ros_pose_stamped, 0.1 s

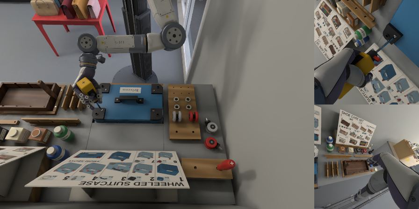R 447 68 466, 0 0 -100, 100 0 0, 96, tips 15 -12 123, 21 106 124, 4 106 125, -13 107 122, -28 104 102. L 524 383 172, 25 89 -39, -82 41 39, 11, tips 16 -32 122, 25 -77 126, 5 -38 102, -9 -30 90, -20 -35 101. Base. Camera 618 762 723, -38 -30 -87, -63 78 1
right_pose: {position: {x: 0.4466, y: 0.0679, z: 0.4657}, orientation: {x: -0.707, y: -0.707, z: 0.000, w: 0.000}}
right_gripper: {position: 0.0960}
right_thumb: {thumb_x: 0.0149, thumb_y: -0.0120, thumb_z: 0.1231}
right_index: {index_x: 0.0211, index_y: 0.1056, index_z: 0.1242}
right_middle: {middle_x: 0.0039, middle_y: 0.1063, middle_z: 0.1253}
right_ring: {ring_x: -0.0126, ring_y: 0.1067, ring_z: 0.1216}
right_little: {little_x: -0.0282, little_y: 0.1043, little_z: 0.1022}
left_pose: {position: {x: 0.5236, y: 0.3827, z: 0.1715}, orientation: {x: -0.345, y: 0.759, z: 0.421, w: 0.358}}
left_gripper: {position: 0.0108}
left_thumb: {thumb_x: 0.0163, thumb_y: -0.0320, thumb_z: 0.1221}
left_index: {index_x: 0.0254, index_y: -0.0770, index_z: 0.1256}
left_middle: {middle_x: 0.0051, middle_y: -0.0385, middle_z: 0.1022}
left_ring: {ring_x: -0.0090, ring_y: -0.0304, ring_z: 0.0904}
left_little: {little_x: -0.0198, little_y: -0.0352, little_z: 0.1014}
base: {forward: 0.0000, left: 0.0000, turn_left: 0.000}

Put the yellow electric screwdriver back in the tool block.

right_pose: {position: {x: 0.4461, y: 0.0677, z: 0.4656}, orientation: {x: -0.707, y: -0.707, z: 0.000, w: 0.000}}
left_pose: {position: {x: 0.5221, y: 0.3823, z: 0.1755}, orientation: {x: -0.351, y: 0.757, z: 0.422, w: 0.355}}
left_gripper: {position: 0.0005}
left_thumb: {thumb_x: 0.0178, thumb_y: -0.0670, thumb_z: 0.1095}
left_index: {index_x: 0.0240, index_y: -0.0643, index_z: 0.1248}
left_middle: {middle_x: 0.0051, middle_y: -0.0316, middle_z: 0.0949}
left_ring: {ring_x: -0.0082, ring_y: -0.0238, ring_z: 0.0797}
left_little: {little_x: -0.0177, little_y: -0.0358, little_z: 0.1010}
base: {forward: 0.0001, left: -0.0002, turn_left: 0.000}
